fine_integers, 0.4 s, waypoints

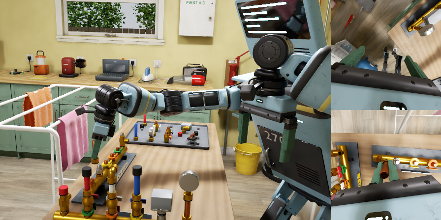R 717 -301 151, 23 -9 -97, -37 -93 0, 15. L 487 209 323, 0 0 -100, 0 -100 0, 110. Base. Camera 984 629 556, -49 -84 -25, -87 50 4
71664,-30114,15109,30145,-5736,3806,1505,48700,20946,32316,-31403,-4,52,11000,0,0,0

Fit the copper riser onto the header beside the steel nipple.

73755,-27536,11506,30327,-5022,3845,648,48690,20952,32313,-31410,-5,52,11000,-12,-6,-1
